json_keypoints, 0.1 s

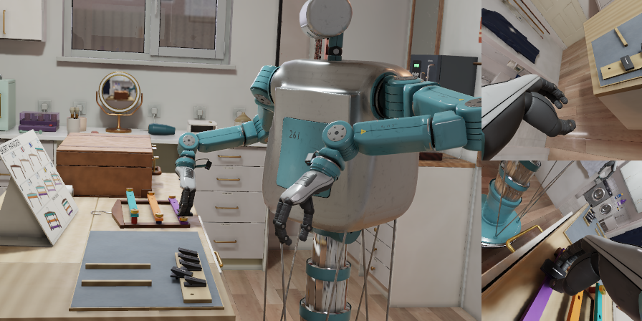R 167 -481 36, 16 -12 -98, 45 89 -3, 23, tips 13 26 124, 23 64 125, 7 64 125. L 420 273 172, 0 1 -100, -100 0 0, 34, tips 15 -22 124, 23 -72 125, 7 -72 125. Base. Camera 1368 1207 530, -64 -75 -15, -77 64 5
{"right": {"points": [147.7, -466.7, 154.0, 157.4, -499.8, 37.1, 176.7, -461.7, 35.7], "thumb": [13.4, 26.3, 124.4], "index": [23.1, 63.7, 124.9], "middle": [6.9, 64.2, 124.6]}, "left": {"points": [419.4, 272.1, 291.7, 392.8, 272.9, 171.5, 447.1, 272.7, 171.8], "thumb": [15.2, -22.4, 124.1], "index": [23.4, -71.6, 125.3], "middle": [6.7, -71.6, 124.9]}, "base": [0.0, 0.0, 0.000]}

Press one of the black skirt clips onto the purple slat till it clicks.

{"right": {"points": [147.6, -466.7, 161.2, 156.0, -502.5, 44.5, 178.0, -459.1, 42.9], "thumb": [13.9, 22.3, 124.5], "index": [23.1, 68.8, 124.9], "middle": [6.9, 69.3, 124.7]}, "left": {"points": [419.3, 272.1, 291.9, 392.8, 272.9, 171.8, 446.9, 272.8, 172.0], "thumb": [15.4, -22.5, 124.2], "index": [23.4, -71.7, 125.3], "middle": [6.7, -72.1, 125.0]}}
